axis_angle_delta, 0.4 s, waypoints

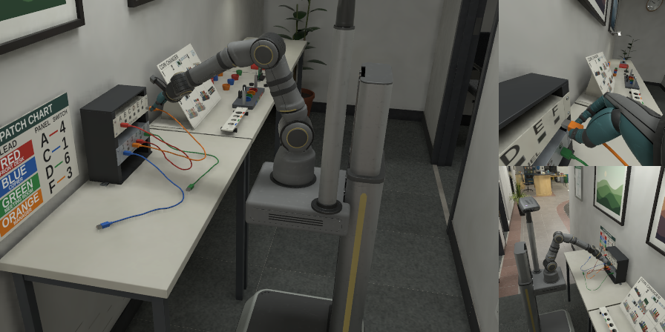R 578 -130 199, 69 4 -72, 5 -100 0, 3, tips 14 28 105, 14 49 106, 6 38 52. Base. Camera -102 1437 797, 19 -88 -44, -98 -22 2

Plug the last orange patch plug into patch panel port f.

position: 0.6 -0.1 0.0; gripper: 0.0; thumb: 0.1 1.0 -0.3; index: 0.1 -1.1 -0.4; middle: 0.0 0.0 0.0
base: 0.0 0.0 0.0
